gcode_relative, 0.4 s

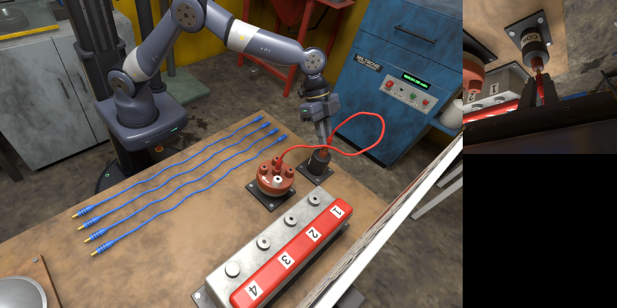R 682 295 136, 58 -5 -82, 11 99 1, 14. Base. Camera 886 -295 661, -47 48 -74, 66 75 7

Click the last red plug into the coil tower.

G91 G1 X-0.1 Y-0.5 Z-9.5 A0.0 B0.0 C0.0 S0.0
